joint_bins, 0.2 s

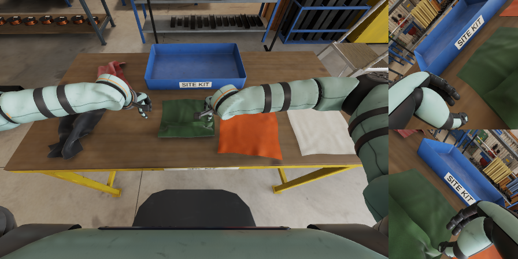R joints 75 45 -83 117 63 -87 119, 450 -53 86, -2 7 -100, 100 9 -1, 23, tips 13 22 105, 18 57 105, 3 57 105. L joints 60 66 -66 122 70 -80 96, 451 182 100, -9 -6 -99, -99 8 9, 23, tips 12 -22 104, 18 -57 105, 3 -57 105. Torso joints 303. Base. Head 0 55. Camera 99 1 557, 52 0 -86, 0 -100 0

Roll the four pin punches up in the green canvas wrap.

128 129 128 131 127 125 131 72 128 128 128 128 128 128 128 128 128 125 137 130 132 128 133 123 72 128 128 128 128 128 128 128 128 128 128 128 128 128 128 128
